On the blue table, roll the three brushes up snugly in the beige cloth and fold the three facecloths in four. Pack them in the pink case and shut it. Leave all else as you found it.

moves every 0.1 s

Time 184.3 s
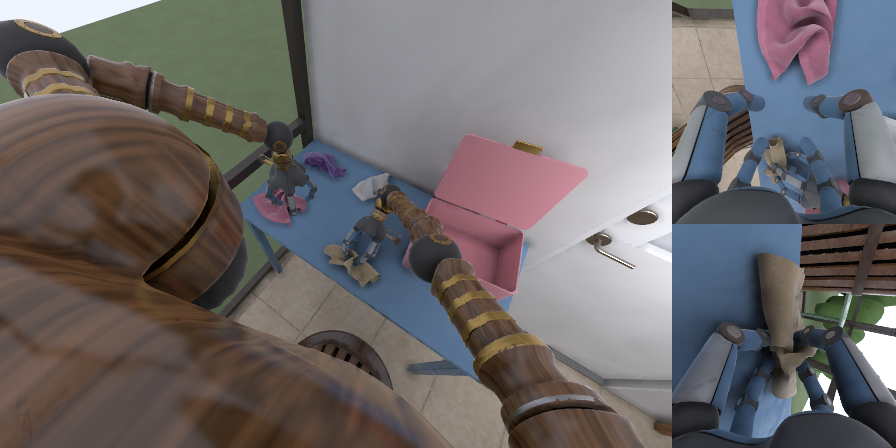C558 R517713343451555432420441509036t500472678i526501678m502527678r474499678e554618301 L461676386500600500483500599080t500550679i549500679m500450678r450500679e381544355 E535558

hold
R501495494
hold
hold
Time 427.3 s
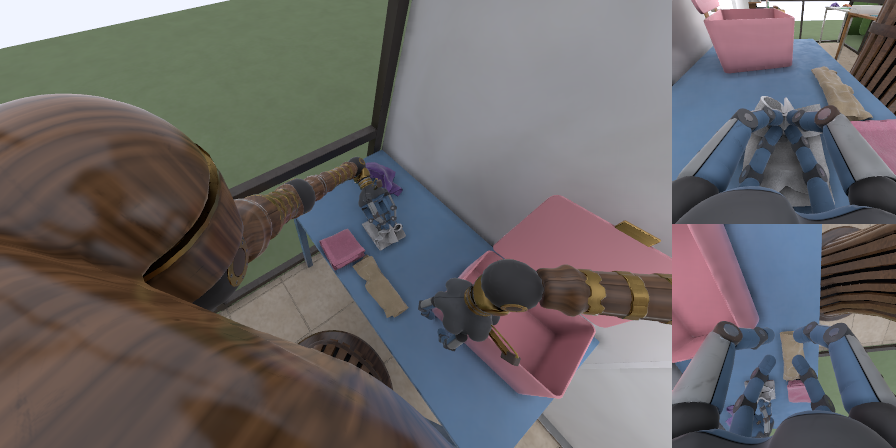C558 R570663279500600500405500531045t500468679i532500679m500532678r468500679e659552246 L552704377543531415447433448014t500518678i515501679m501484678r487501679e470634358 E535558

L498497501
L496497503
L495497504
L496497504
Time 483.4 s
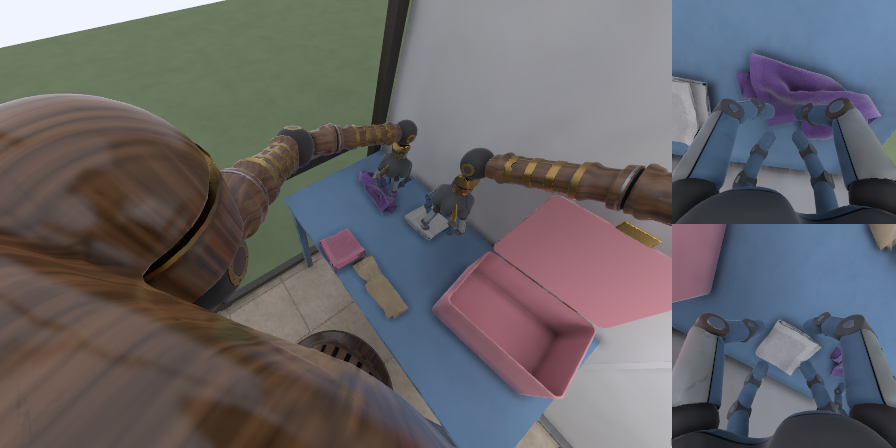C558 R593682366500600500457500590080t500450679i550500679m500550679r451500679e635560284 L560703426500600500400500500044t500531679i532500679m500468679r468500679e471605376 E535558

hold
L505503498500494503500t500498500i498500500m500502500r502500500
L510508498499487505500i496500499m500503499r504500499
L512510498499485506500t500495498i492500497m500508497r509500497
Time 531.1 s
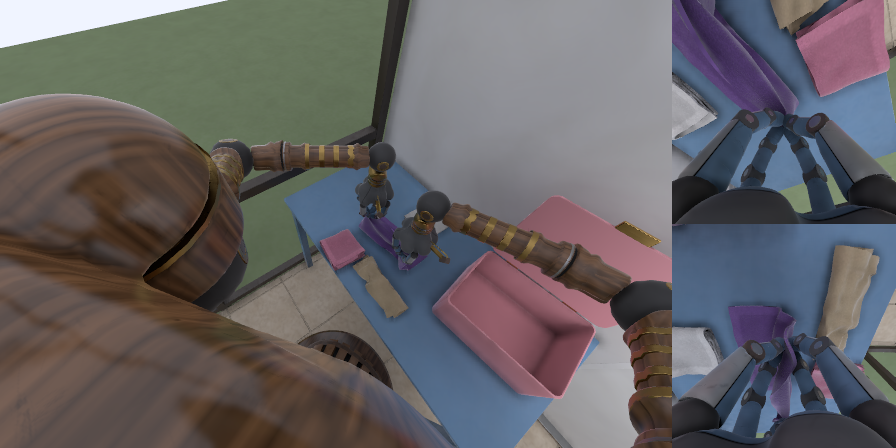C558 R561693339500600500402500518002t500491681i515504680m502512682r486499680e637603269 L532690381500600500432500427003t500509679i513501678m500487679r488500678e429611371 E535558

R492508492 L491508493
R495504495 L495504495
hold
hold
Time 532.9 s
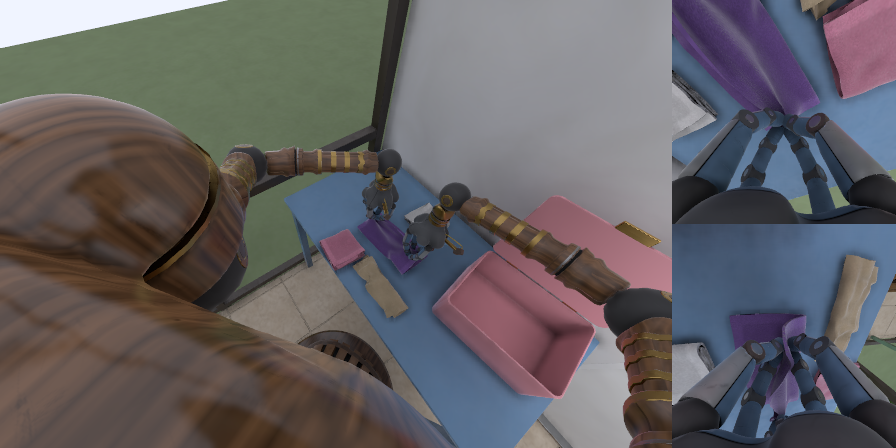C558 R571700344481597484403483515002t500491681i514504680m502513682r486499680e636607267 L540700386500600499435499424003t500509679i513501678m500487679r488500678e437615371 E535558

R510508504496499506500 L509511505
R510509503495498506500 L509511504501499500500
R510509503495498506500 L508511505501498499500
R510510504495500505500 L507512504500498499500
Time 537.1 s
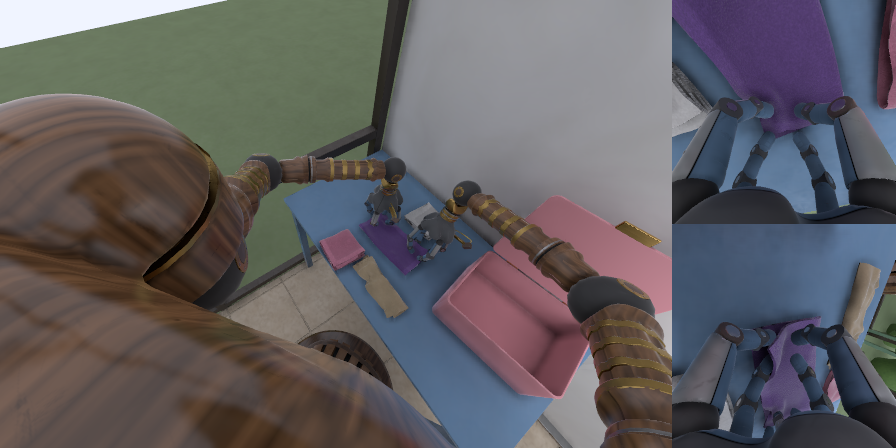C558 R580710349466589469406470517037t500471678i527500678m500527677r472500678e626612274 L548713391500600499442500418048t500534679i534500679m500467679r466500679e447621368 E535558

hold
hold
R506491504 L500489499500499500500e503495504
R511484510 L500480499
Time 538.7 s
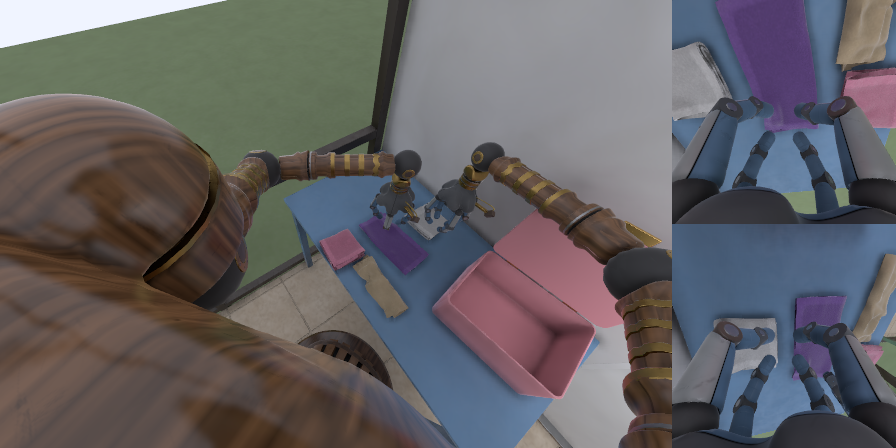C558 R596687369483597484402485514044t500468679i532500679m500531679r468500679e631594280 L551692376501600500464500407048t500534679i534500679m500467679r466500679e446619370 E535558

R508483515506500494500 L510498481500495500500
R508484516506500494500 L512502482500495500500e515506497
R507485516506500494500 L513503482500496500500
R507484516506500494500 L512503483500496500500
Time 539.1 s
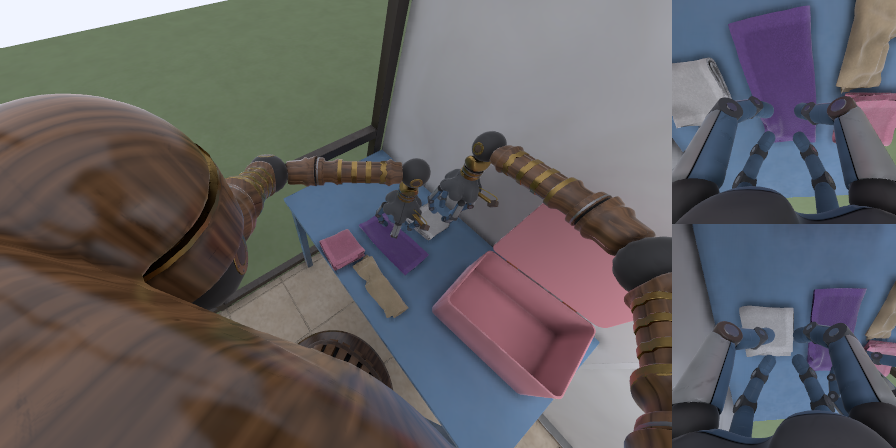C558 R600680378493600494401494513044t500468679i532500679m500531679r468500679e631588282 L556693367500600500472500404048t500534679i534500679m500467679r466500679e451622368 E535558

R507484516506500494500 L512503482500496500500
R506485515506500494500e495496506 L512502482500496500500
R504490508 L512502482500496500500
L512503483500496500500
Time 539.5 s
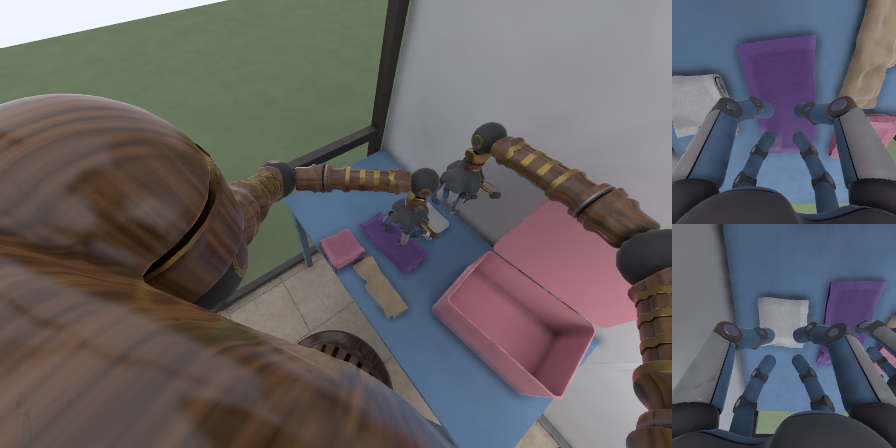C558 R603676384500600500401500512044t500468679i532500679m500531679r468500679e631585284 L561694361500600500477500403048t500534679i534500679m500467679r466500679e457625366 E535558

L512503482500496500500e515505496
L512503482500496500500
L512503482500496500500
L512503482500496500500
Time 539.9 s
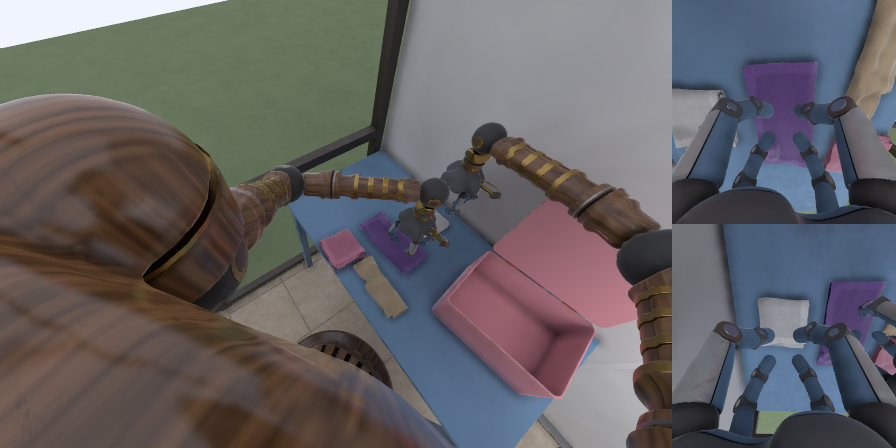C558 R603676384500600500401500512044t500468679i532500679m500531679r468500679e631585284 L566697354500600500483500401048t500534679i534500679m500467679r466500679e463628364 E535558

R500498499 L512503482500496499500
L511503484500497499500
L506501490500498500500
hold
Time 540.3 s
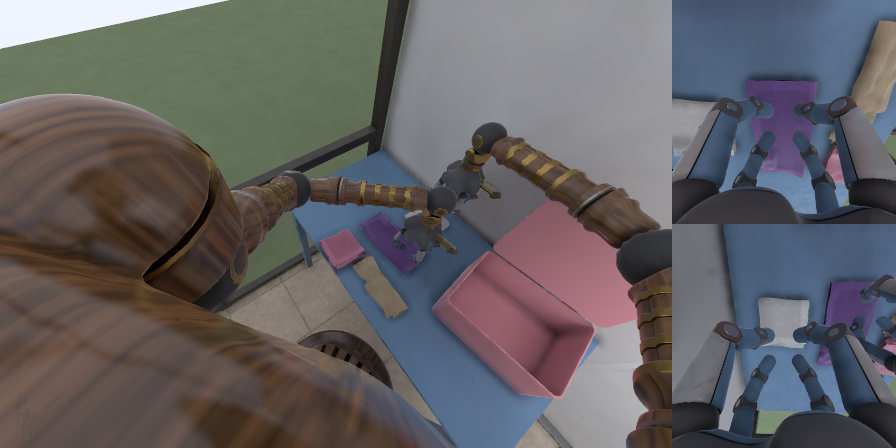C558 R603676384499600500401499512044t500468679i532500679m500531679r468500679e630585284 L571698348500600500488500401048t500534679i534500679m500467679r466500679e467630361 E535558

hold
L500498499
L500499498
L502506496e504501499
L505514494e507503497
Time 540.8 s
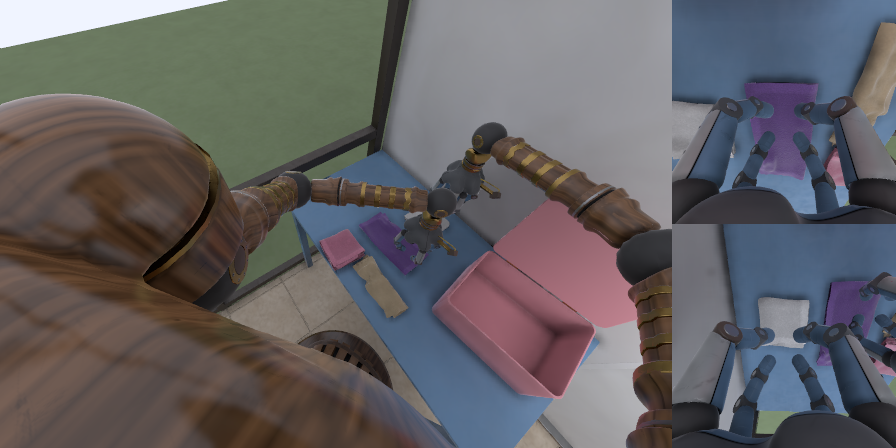C558 R603676384500600500401500512044t500468679i532500679m500531679r468500679e631585284 L571700347500600499488499401048t500534679i534500679m500467679r466500679e468630361 E535558

L506518493
L506518493
L505517493
L505517494
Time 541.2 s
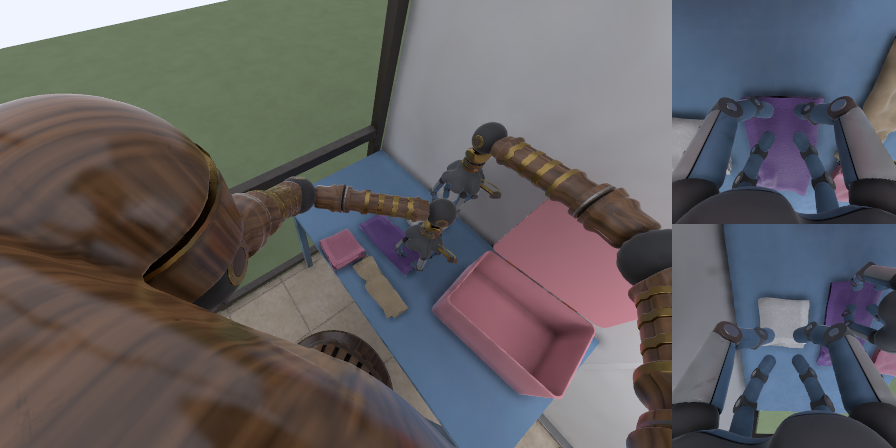C558 R603676384499600500401500512044t500468679i532500679m500531679r468500679e630585284 L574708345500600499488499401048t500534679i534500679m500467679r466500679e470633358 E535558

L503518495
L500517498e503504495
L499510500
hold
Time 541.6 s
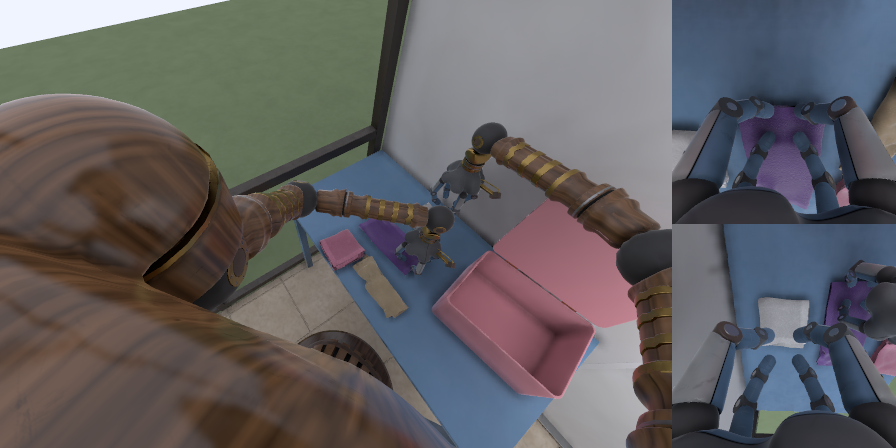C558 R603676384499600500401500512044t500468679i532500679m500531679r468500679e631585284 L575715344500600499488499401047t500534678i534501678m500467678r466500678e472635357 E535558

R499499499
Lt500500501i500499501m500498501
Lr500500501
hold
Lt500497500i498499501m500501501r502500501
L499502500t500494500i495500500m500504501r505500500
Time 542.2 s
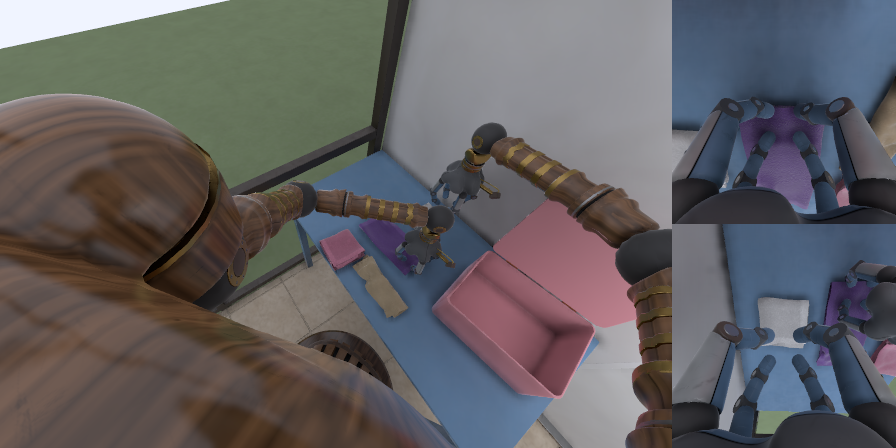C558 R603676384499600500401500512044t500468679i532500679m500531679r468500679e631585285 L575715344500600499488499401045t500532679i532500679m500468679r467500679e472635357 E535558

L498502501i495500500r505500500
Lt500494500i494500500m500505500r505500500
L497502501t500494500i495500500m500506500r505499500
Lt500494500i495499500r505499500
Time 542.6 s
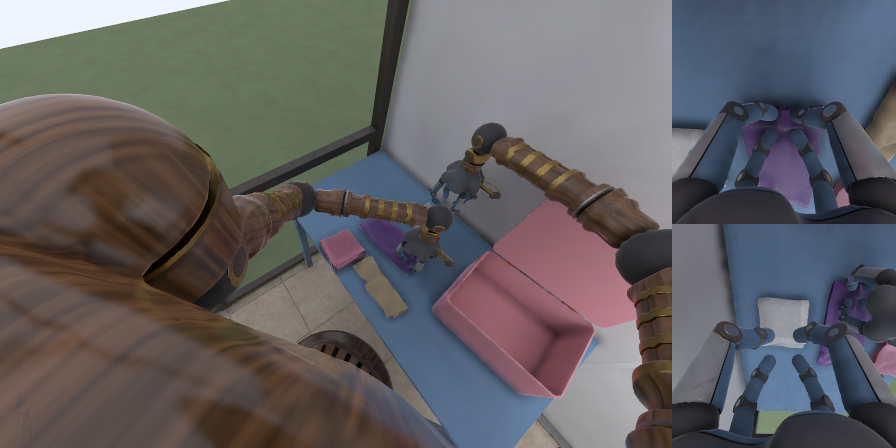C558 R603676384499600500401499512044t500468679i532500679m500531679r468500679e630585285 L575715345500600499488500401031t500524679i526501679m501474679r473501679e471635357 E535558

L497502501t500494500i494499500m499506500r505499500
Lt500494500i494499500m499506500r505499500
L498502501t500494500i494499500m499506500r505500500
L497502501t500494499i493499499m499506499r505500500
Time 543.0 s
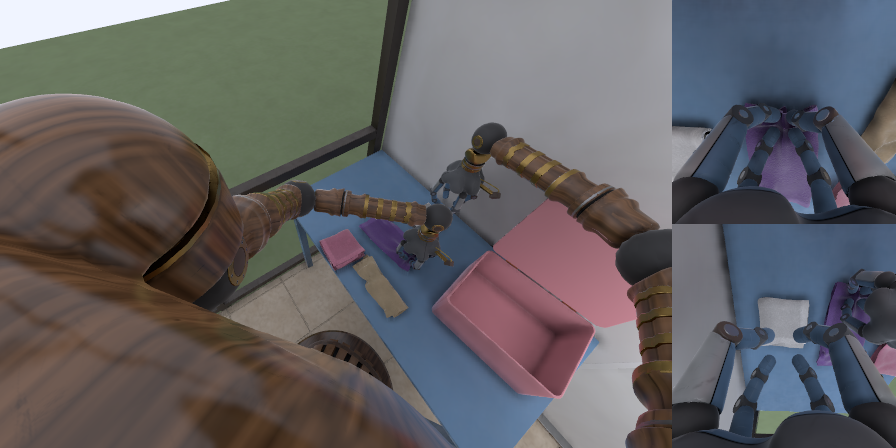C558 R603676384499600500401500512044t500468679i532500679m500531679r468500679e630585285 L574715345501600499488500401019t500517680i521501680m500479680r478501679e470635357 E535558

Lt500494499i493499499m500507499r506500500
Lt500494499i496499499m500506499r506499499
Lt500496499i499499499m500502499r501499499
Lt500495498i492499497m499506497r507499497
Lt500492495i487499494m499511494r511500494
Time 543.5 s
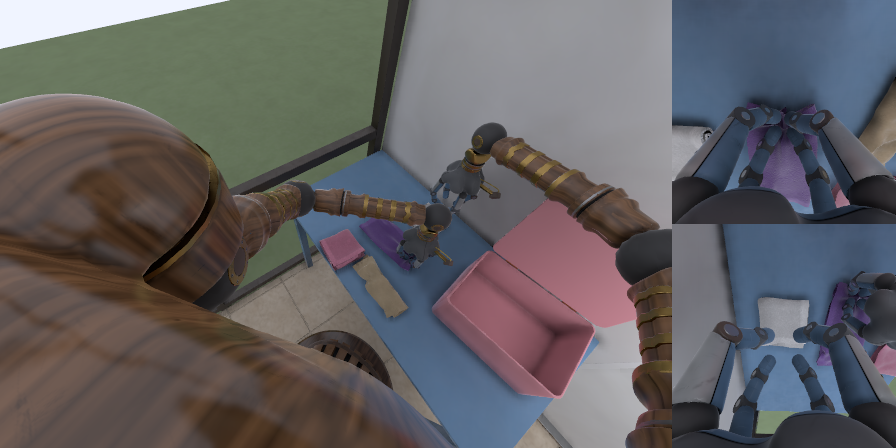C558 R603676384499600500401500512044t500468679i532500679m500531679r468500679e630585285 L574715345500600499488499401012t500514680i518500680m500483679r481500679e470635357 E535558

Lt500491495i485500493m499514494r514500494
Lm500512494
Lr512500494
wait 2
L498494501496500496500
L496486503491500493500
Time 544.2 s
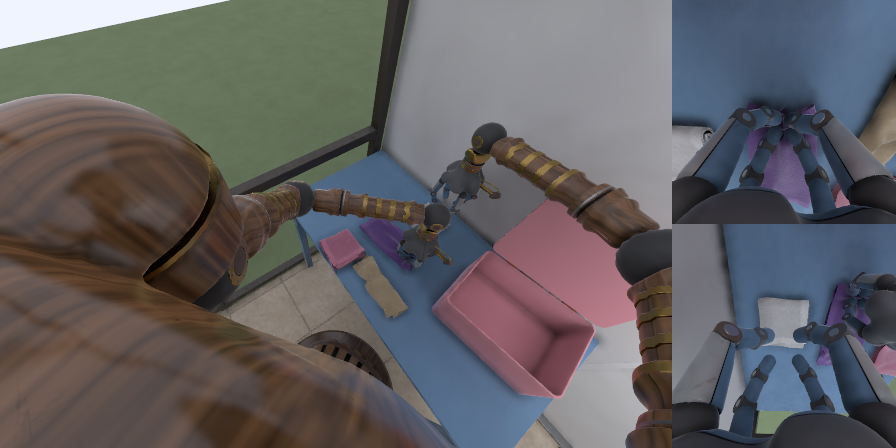C558 R603676384499600500401499512044t500468679i532500679m500531679r468500679e630585285 L574715345501600499488499401009t500513679i517500679m501485679r483500679e468636357 E535558

L494482505489500491500
L494480505489500491500e475503499
L494481506489500491500e477503499
L493483507488500491500e478504496
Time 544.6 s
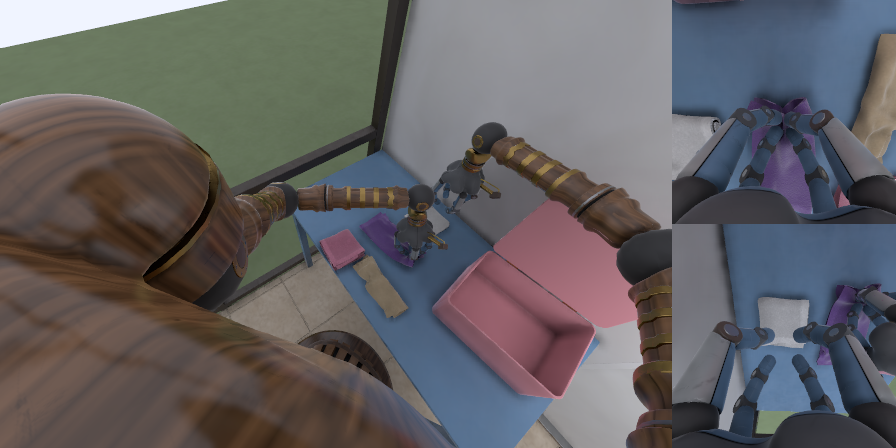C558 R603676384500600500401500512044t500468679i532500679m500531679r468500679e631585284 L572707347514597483487485402009t500513679i517500679m501485678r483500679e456637356 E535558

L492484509488500491500
L492485510490500492500
L495491505494500495500
hold
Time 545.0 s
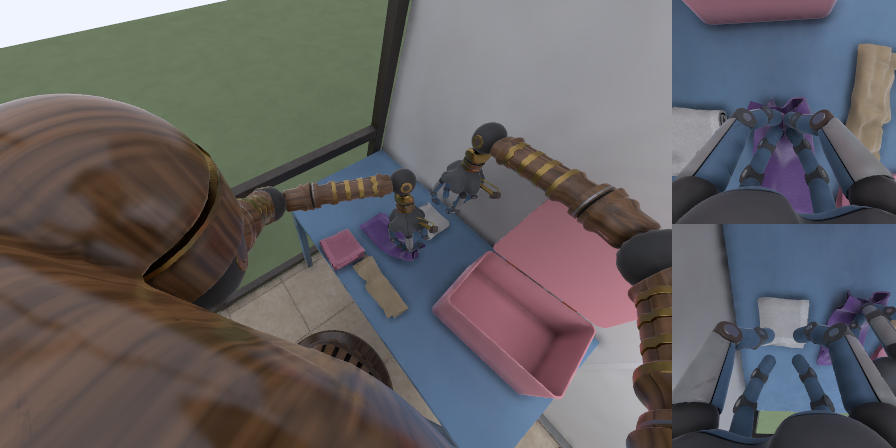C558 R603676384500600500401500512044t500468679i532500679m500531679r468500679e631585284 L569701351527591467484471406008t500513679i517500679m501485678r483501678e448639354 E535558

hold
L501498498500500500500
L500498499
hold
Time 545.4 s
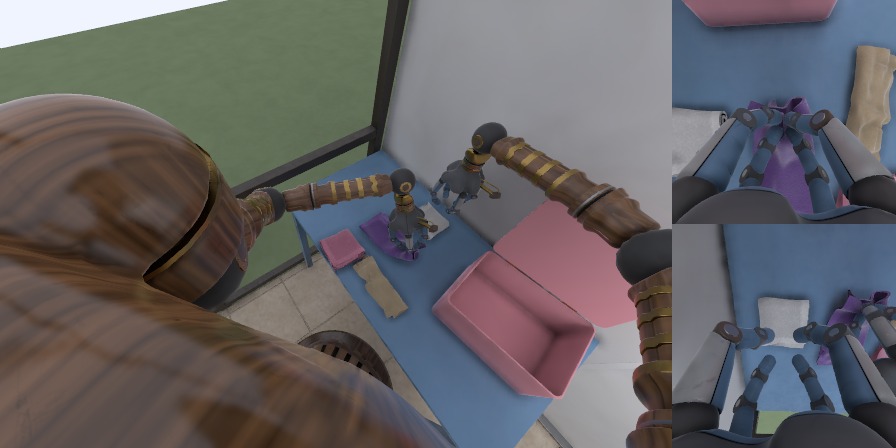C558 R603676384499600500401500512044t500468679i532500679m500531679r468500679e631585284 L569701351527590467484470406008t500513679i517500679m501485678r483501678e448639354 E535558

L499498500499500499500
L494494505494500496500
L489489511489500492500
L487488515487500489500
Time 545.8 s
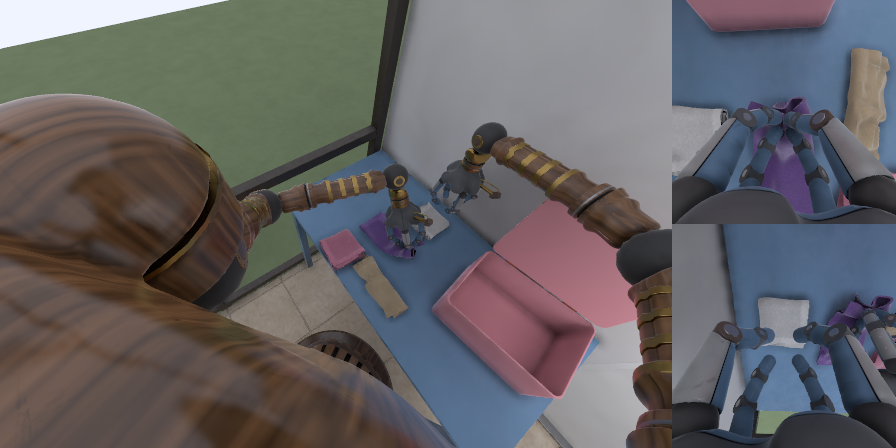C558 R603676384499600500401499512044t500468679i532500679m500531679r468500679e630585284 L567699353532585459482463409008t500513679i517500679m501486678r483501678e444640352 E535558

L486489515486500489500
L486492516486500489500e493504494
L487494516486500489500
L487496516486500489500
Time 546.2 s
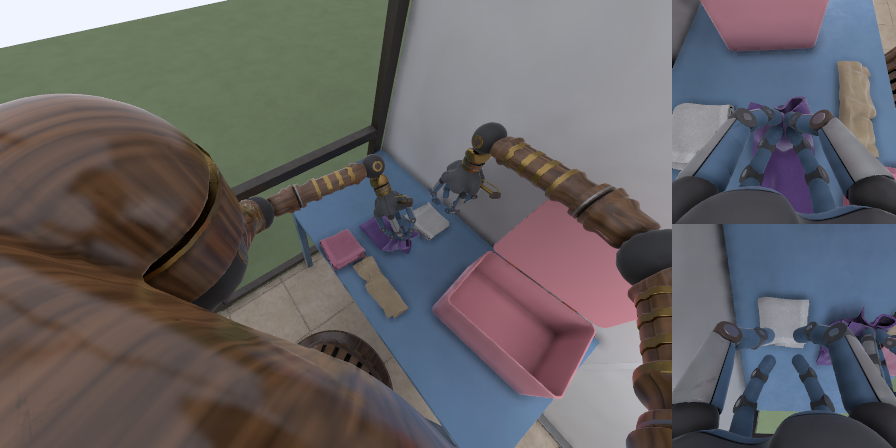C558 R603676384500600500401500512044t500468679i532500679m500531679r468500679e631585284 L562695359544571445476450417008t500514679i517500679m501486678r483501678e439643347 E535558

L487498515486500489500
L487501515486500489500
L487504514487500490500
L487507514487500490500
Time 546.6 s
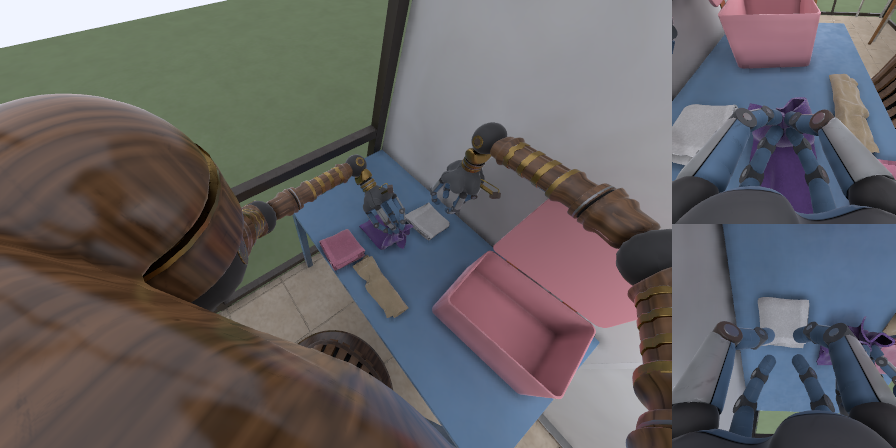C558 R603676384500600500401500512044t500468679i532500679m500531679r468500679e631585284 L556695367555546431465437430008t500514679i517500680m501486678r484501678e441645345 E535558

L487510515487500490500
L487519516492500493500m499509495
L487525515497500497500
L492516508
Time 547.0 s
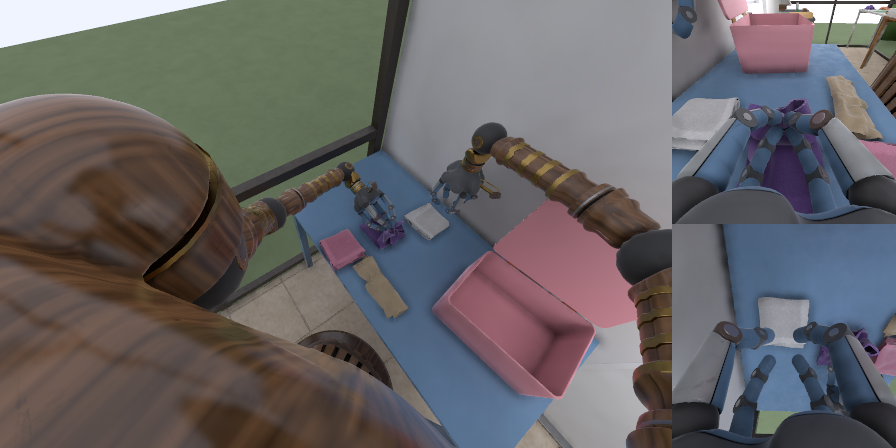C558 R603676384500600500401500512044t500468679i532500679m500531679r468500679e631585284 L550703374560530425458433439008t500514679i517501680m501486677r484501678e449644348 E535558

L497503501
hold
hold
hold
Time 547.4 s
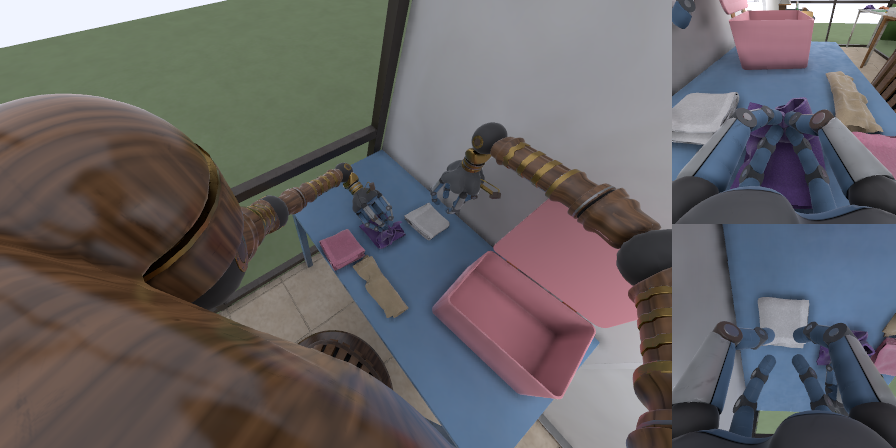C558 R603676384500600500401500512044t500468679i532500679m500531679r468500679e631585284 L550704375560530425458433439008t500514679i517501680m501486677r484501678e450644349 E535558

hold
hold
hold
R494501488t500498500i502500500m500503500r498500500
R487504479t500492500i508500500m500508500r492500500
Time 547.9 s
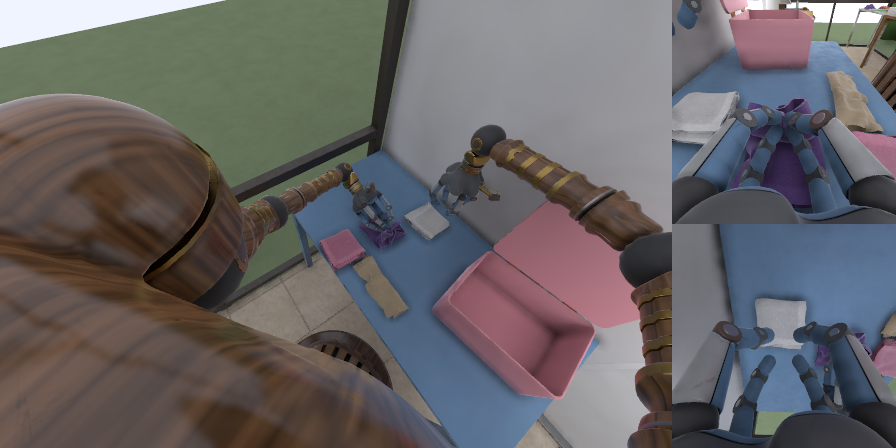C559 R601677380500600500401500512047t500467679i533500679m500533679r467500679e632585283 L550704375559530426458433439008t500514679i517501680m501486677r484501678e450643349 E535558

R485505475t500487500i513500500m500513500r487500500
R485505475t500484500i517500500m500517500r483500500
R485505476t500483500i518500500m500518500r482500500
R485506477500499500500t500486500i516500500m500516500r484500500
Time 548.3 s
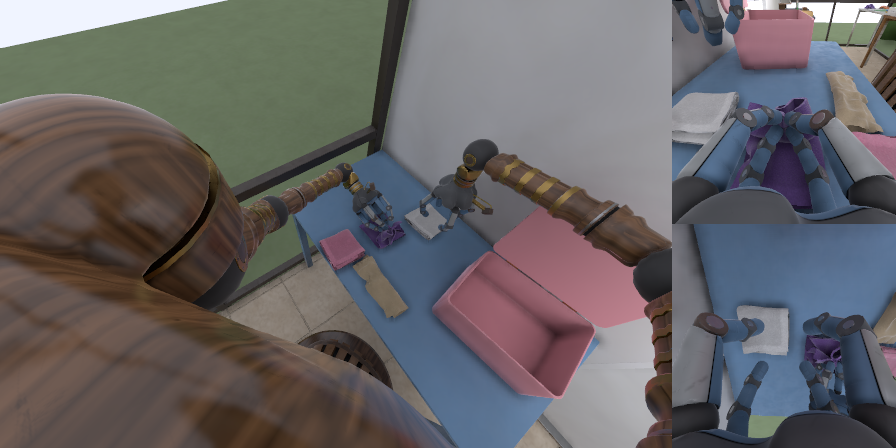C558 R594680371500600500401500512087t500446679i552500679m500552679r448500679e636588277 L550704375559530426458433439008t500514679i517501680m501486677r484501678e450643349 E535558

R485506477t500491500
R485506477
R484508478
R483511481
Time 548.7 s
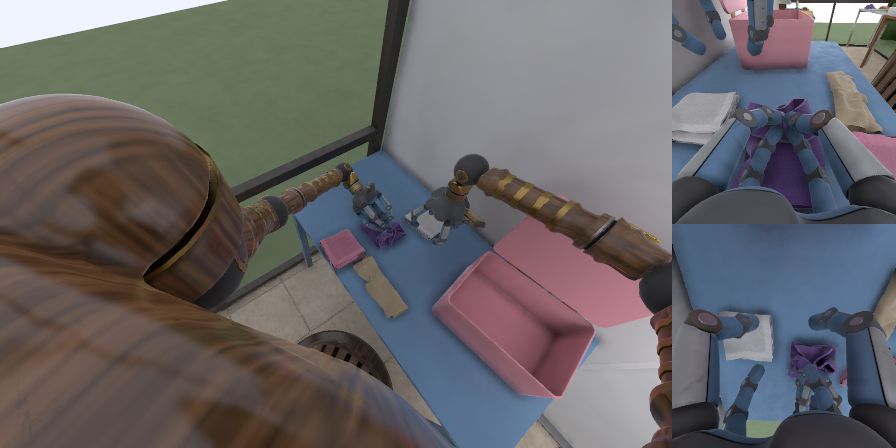C558 R587684361500600501401500512100t500440679i560500679m500560679r440500679e639590273 L550704375559530426458433439008t500514679i517501680m501486677r484501678e450643349 E535558

R482512483
R482513483
R482513482
R482512482
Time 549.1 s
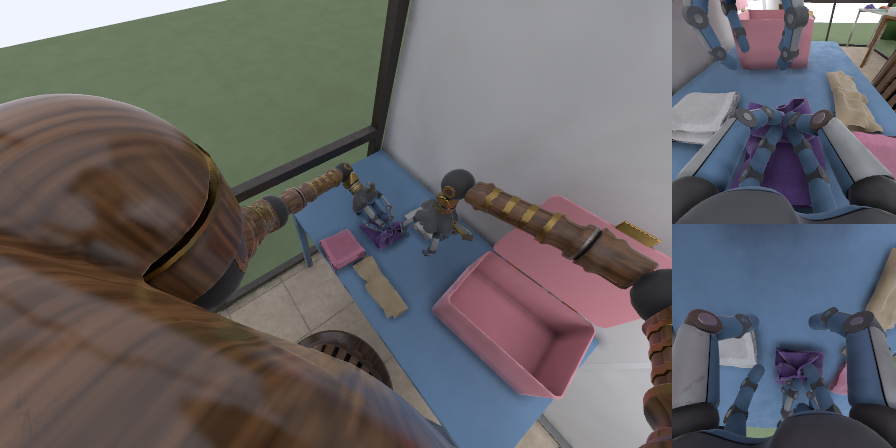C558 R579690354500600500401500512100t500440679i560500679m500560679r440500679e639595271 L550704375559530426458433439008t500514679i517501680m501486677r484501678e450643349 E535558

R482512483
R483511484
R490506490
R497501495
